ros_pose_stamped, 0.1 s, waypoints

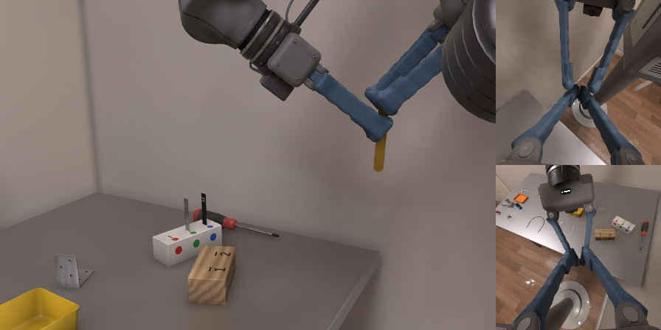R 242 317 343, -13 69 -71, 99 17 -1, 24. L 240 325 306, 14 -79 -60, -98 -18 0, 0. Camera -380 412 431, 95 12 -28, 12 -99 0
right_pose: {position: {x: 0.2420, y: 0.3170, z: 0.3427}, orientation: {x: -0.596, y: -0.707, z: -0.242, w: 0.293}}
right_gripper: {position: 0.0237}
left_pose: {position: {x: 0.2397, y: 0.3250, z: 0.3063}, orientation: {x: 0.687, y: -0.574, z: 0.341, w: 0.287}}
left_gripper: {position: 0.0000}

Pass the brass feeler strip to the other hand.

right_pose: {position: {x: 0.2422, y: 0.3170, z: 0.3428}, orientation: {x: -0.599, y: -0.707, z: -0.243, w: 0.286}}
right_gripper: {position: 0.0011}
left_pose: {position: {x: 0.2396, y: 0.3252, z: 0.3059}, orientation: {x: 0.689, y: -0.573, z: 0.341, w: 0.285}}
